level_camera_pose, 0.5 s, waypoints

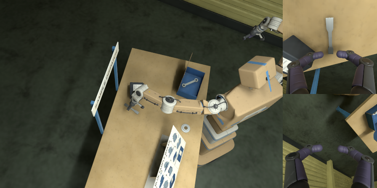R 908 1374 1203, -19 96 19, -89 -8 -45, 34, tips 0 -26 131, 0 25 131. L 15 1650 725, -16 98 12, -58 1 -82, 30, tips 0 24 130, 0 -23 130. Base. Camera 2525, 5 89 45, 100 -6 0
R727843551481596519411492455034t500500500i500500500 L504912431484598512442501418030t500500500i500500500 B500500500

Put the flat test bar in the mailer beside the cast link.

Rt500501500 L502931431483598512443500418030t500501500
